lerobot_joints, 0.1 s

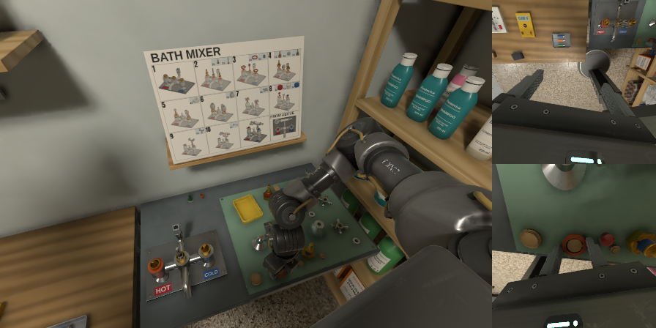R joints 72 37 -125 114 -52 -31 -31, 341 -269 20, 0 -1 -100, 21 -98 1, 46. L joints 152 37 -123 123 -71 44 147, 400 271 531, 0 0 -100, -39 -92 0, 110. Torso joints 930. Base. Head -27 43. Camera 124 -38 767, 65 -33 -69, -46 -89 0
{"right_j1.pos": 71.7, "right_j2.pos": 37.1, "right_j3.pos": -125.1, "right_j4.pos": 114.4, "right_j5.pos": -51.6, "right_j6.pos": -31.3, "right_j7.pos": -31.2, "right_grip.pos": 42, "left_j1.pos": 152.2, "left_j2.pos": 36.5, "left_j3.pos": -122.7, "left_j4.pos": 123.1, "left_j5.pos": -71.2, "left_j6.pos": 44.5, "left_j7.pos": 146.7, "left_grip.pos": 100, "t1.pos": 930.1, "forward.pos": 0.0, "left.pos": 0.0, "turn_left.pos": 0.0, "pan.pos": -27.3, "tilt.pos": 43.4}

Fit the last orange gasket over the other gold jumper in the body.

{"right_j1.pos": 71.7, "right_j2.pos": 37.0, "right_j3.pos": -125.1, "right_j4.pos": 114.3, "right_j5.pos": -51.6, "right_j6.pos": -31.3, "right_j7.pos": -31.2, "right_grip.pos": 34, "left_j1.pos": 152.2, "left_j2.pos": 36.5, "left_j3.pos": -122.7, "left_j4.pos": 123.1, "left_j5.pos": -71.2, "left_j6.pos": 44.5, "left_j7.pos": 146.7, "left_grip.pos": 100, "t1.pos": 930.1, "forward.pos": 0.2, "left.pos": 0.0, "turn_left.pos": 0.0, "pan.pos": -27.1, "tilt.pos": 43.4}
